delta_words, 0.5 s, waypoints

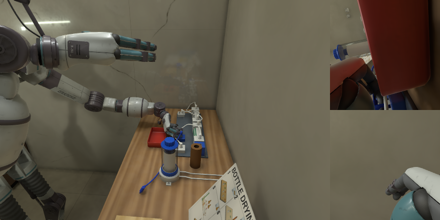R -101 76 522, 41 21 89, 91 -1 -42, 119, tips 21 -14 152, 30 130 154, 6 130 155. L 104 678 1028, 87 38 -32, 32 7 94, 0, tips 23 -42 134, 27 -69 136, 9 -56 78. Base. Camera 724, 0 44 90, 100 1 0

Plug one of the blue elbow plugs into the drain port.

R right 0t500500500m500500500 L down 5 open 1t504478488i504520487m500500500 B500500500
